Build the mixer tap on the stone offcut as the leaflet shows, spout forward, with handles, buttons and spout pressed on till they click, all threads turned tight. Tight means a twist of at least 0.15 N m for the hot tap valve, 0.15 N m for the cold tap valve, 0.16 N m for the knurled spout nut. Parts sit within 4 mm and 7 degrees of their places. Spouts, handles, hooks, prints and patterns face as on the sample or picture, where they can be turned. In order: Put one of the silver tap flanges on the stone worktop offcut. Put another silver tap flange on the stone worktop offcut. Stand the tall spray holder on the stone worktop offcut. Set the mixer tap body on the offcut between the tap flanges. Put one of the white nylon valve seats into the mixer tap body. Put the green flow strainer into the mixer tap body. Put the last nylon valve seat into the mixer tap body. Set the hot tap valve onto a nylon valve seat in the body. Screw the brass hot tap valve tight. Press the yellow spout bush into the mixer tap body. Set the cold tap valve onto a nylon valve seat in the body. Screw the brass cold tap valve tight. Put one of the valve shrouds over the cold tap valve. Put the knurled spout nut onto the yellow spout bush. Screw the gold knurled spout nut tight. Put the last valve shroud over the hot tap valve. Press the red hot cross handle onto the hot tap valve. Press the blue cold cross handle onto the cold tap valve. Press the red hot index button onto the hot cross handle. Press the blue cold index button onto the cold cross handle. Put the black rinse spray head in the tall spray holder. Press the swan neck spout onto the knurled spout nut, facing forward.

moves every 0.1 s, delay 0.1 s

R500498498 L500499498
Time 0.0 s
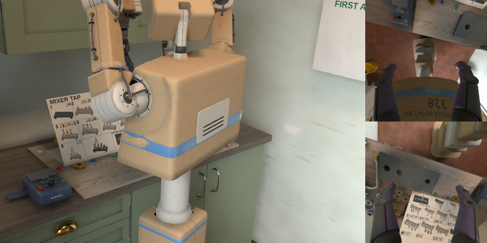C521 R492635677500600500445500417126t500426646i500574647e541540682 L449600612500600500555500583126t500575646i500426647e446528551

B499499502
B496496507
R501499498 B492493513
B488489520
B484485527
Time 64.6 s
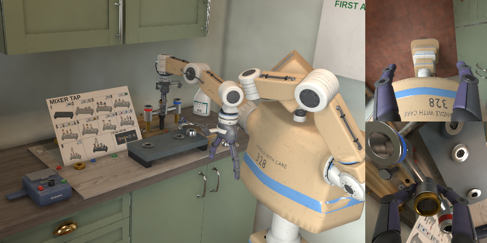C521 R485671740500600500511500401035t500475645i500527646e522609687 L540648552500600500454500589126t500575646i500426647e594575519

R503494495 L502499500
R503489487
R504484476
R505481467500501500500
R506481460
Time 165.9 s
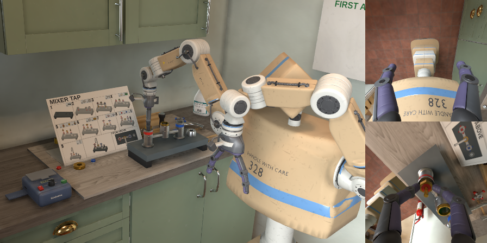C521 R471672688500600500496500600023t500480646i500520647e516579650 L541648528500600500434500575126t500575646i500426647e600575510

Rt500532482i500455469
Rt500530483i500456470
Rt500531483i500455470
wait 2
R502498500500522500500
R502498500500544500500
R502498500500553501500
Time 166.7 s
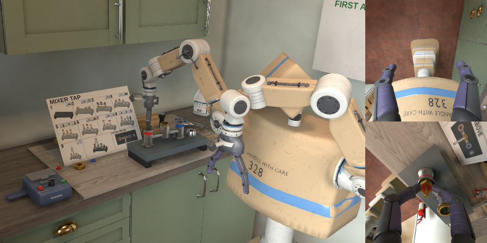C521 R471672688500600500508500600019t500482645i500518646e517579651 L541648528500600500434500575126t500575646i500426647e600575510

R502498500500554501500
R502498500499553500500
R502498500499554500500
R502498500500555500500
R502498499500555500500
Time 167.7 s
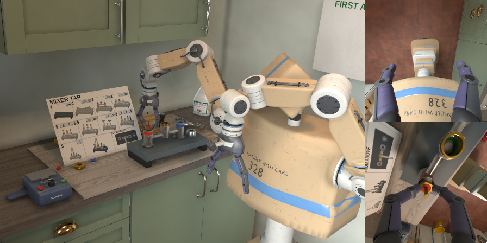C521 R471673688500600500587500451019t500482645i500518645e523584662 L541648528500600500434500575126t500575646i500426647e600575510

R502498499500553500500
R502498499500554500500
R502498500500553500500
R502498500500554500500
R502498500500553501500
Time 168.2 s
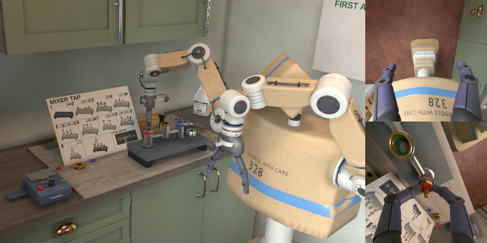C521 R471673688500600500503500400019t500482645i500518646e524589668 L541648529500600500434500575126t500575646i500426647e600575510

R502498499500554501500
R502498500500555500500e496506503
R501498500499553500500e495500498
R501497500500553500500
R502497499500553500500e497501500
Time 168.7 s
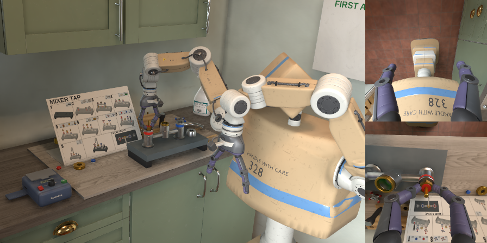C521 R471673688500600500417500444019t500482645i500518646e524592671 L541648529500600500434500575126t500575646i500426647e600575510

R502498499500553500500e498498497
R502498499500555500500
R502497499500550501500t500524489i500464480e498501500
R502497500500531501500t500508497i500486495
R502497500500511500500t500499500i500501500
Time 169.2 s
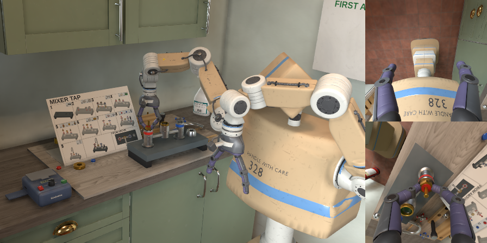C521 R471673688500600500408500538019t500482645i500518646e524592671 L541648529500600500434500575126t500575646i500426647e600575510

Rt500497500i500503500
Rt500496500i500504500
hold
Rt500499500i500503500
Rt500499500
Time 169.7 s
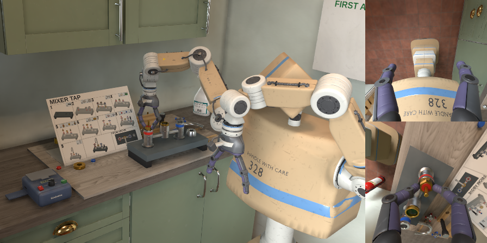C521 R471672688500600500412500547029t500477645i500522646e524592671 L541648528500600500434500575126t500575646i500426647e600575510

R501498499500496500500t500498500i500502500
R501498499500477500500t500498501
R502498500500456500500t500498501e498491491
R502499500500446500500i500501501
R502498499500444500500i500501500
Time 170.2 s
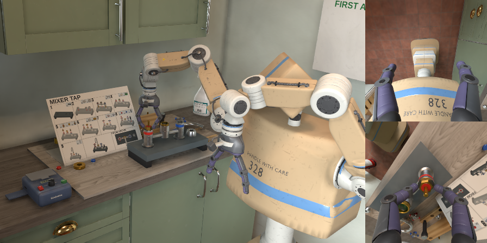C521 R471672688500600500400500504033t500475646i500524646e524590669 L541648529500600500434500575126t500575646i500426647e600575510

R502498499500445500500i500501500
R502498500500445500500
R502499500500444500500
R502499500500444500500
R502498500500445500500e495492488
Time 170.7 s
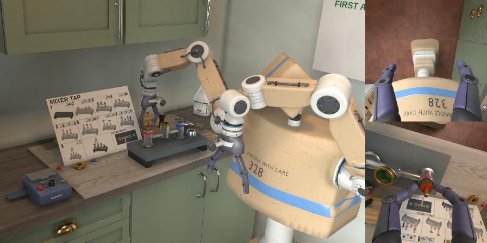C521 R471672688500600500446500416034t500474646i500526646e523585664 L541648529500600500434500575126t500575646i500426647e600575510

R502498500500444500500
R501498500500445501500
R501498500500444501500
R502498500500445500500
R502499499500445500500
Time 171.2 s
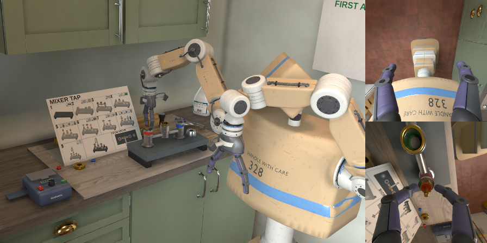C521 R471672688500600500547500412034t500474646i500526646e521581658 L541648529500600500434500575126t500575646i500426647e600575510

R502499499500445500500
R502498500500445500500
R502498500500445501500
R501498500500445501500
R501498500500444500500
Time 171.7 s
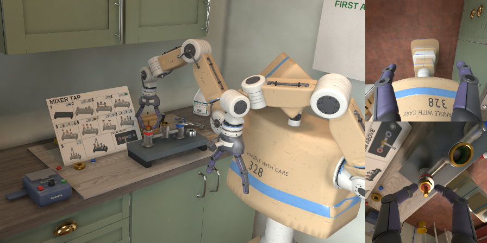C521 R471672688500600500600500495034t500474646i500526646e518579652 L541648528500600500434500575126t500575646i500426647e600575510

R502498500500448500500e495501497
R502498500500468501500
R502499500500488501500
hold
Rt500506500i500494500
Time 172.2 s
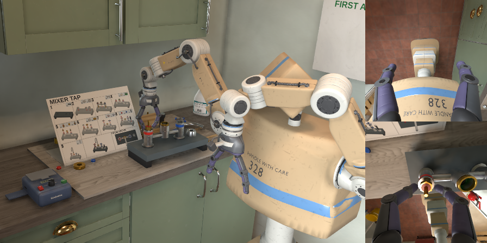C521 R471672688499600500584501554034t500474646i500526646e516578650 L541648529500600500434500575126t500575646i500426647e600575510

Rt500503499i500496499
Rt500514495i500480493
Rt500505500i500496500
Rt500500501
Rt500512496i500481493
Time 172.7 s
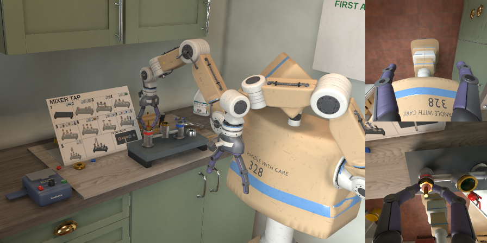C521 R471672688499600500584501554022t500480646i500520646e516579650 L541648529500600500434500575126t500575646i500426647e600575510

Rt500525487i500463479
Rt500531482i500456471
Ri500458472
Rt500531483i500456472
hold
Ri500456471
hold
R502497500500504500500
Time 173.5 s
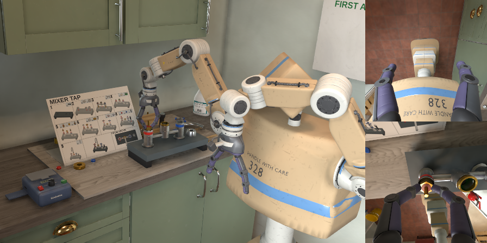C521 R471673688500600500584500553019t500482644i500518645e516579650 L541648528500600500434500575126t500575646i500426647e600575510

R502497500500520500500
R502498500500538500500
R502498500500546500500
R502498500500547500500
R502498500500548500500
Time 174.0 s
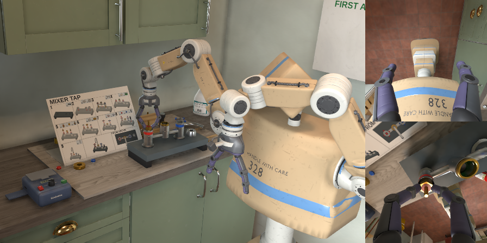C521 R471673688500600500600500509019t500482645i500518645e518579652 L541648528500600500434500575126t500575646i500426647e600575510

R502498500500547501500
R502498500500548501500
R502497500500548500500
R502497500500547500500
R502498500500547500500
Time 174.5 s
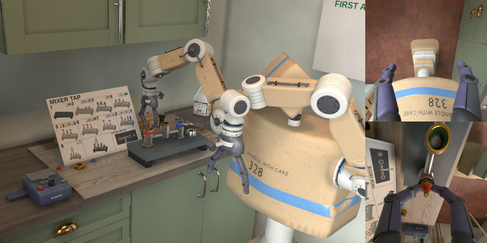C521 R471673688499600500569500428019t500482645i500518645e521581658 L541648529500600500434500575126t500575646i500426647e600575510

R502498499500548500500
R502498499500547500500
R502498500500540500500
R502497500500534500500
R502497499500530500500
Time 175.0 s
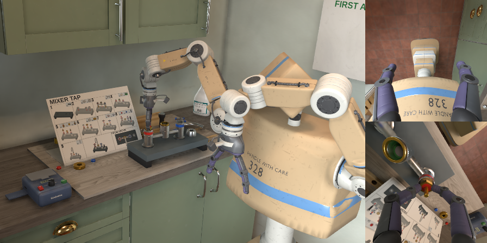C521 R471673688500600500492500400019t500482644i500518645e523584663 L541648529500600500434500575126t500575646i500426647e600575510

R501498499500529501500
R501497500500530501500
R501497500500530500500
R501498500500530500500
R502497499500530500500
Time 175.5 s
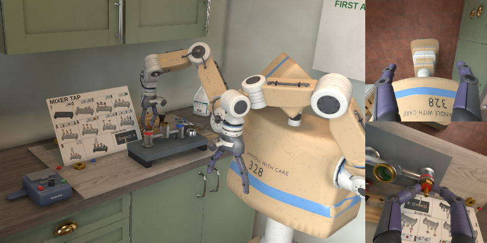C521 R471673688500600500439500421019t500482645i500518645e523587666 L541648529500600500434500575126t500575646i500426647e600575510

R502497499500531500500
R502497499500530500500
R502497499500530501500
R502497499500529501500
R502497500499530500500
